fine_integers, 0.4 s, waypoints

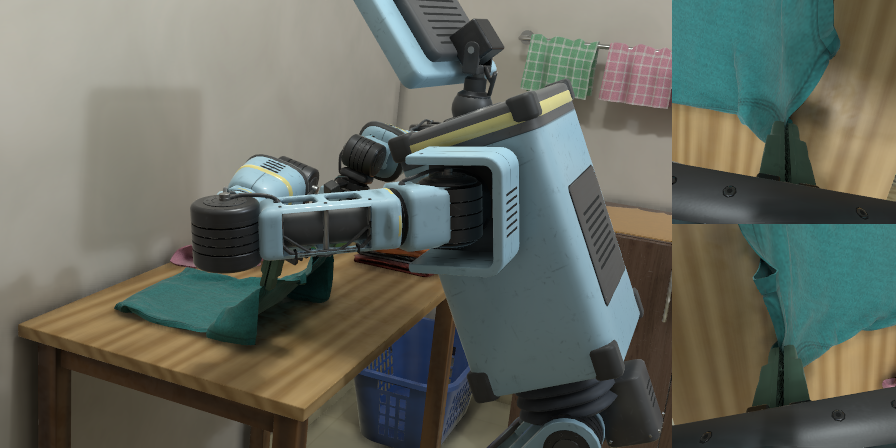R 410 -120 928, 24 16 -96, 96 10 25, 3. L 410 136 928, 24 -15 -96, -96 10 -26, 2. Base. Camera -290 1522 1461, 37 -89 -26, -91 -40 8
40963,-11957,92787,20206,22750,4342,285,41014,13633,92838,-20151,22677,-4223,208,0,0,0

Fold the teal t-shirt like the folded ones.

36814,-11828,89042,20097,23655,3098,589,36981,13510,88969,-20009,23577,-2970,117,16,46,0
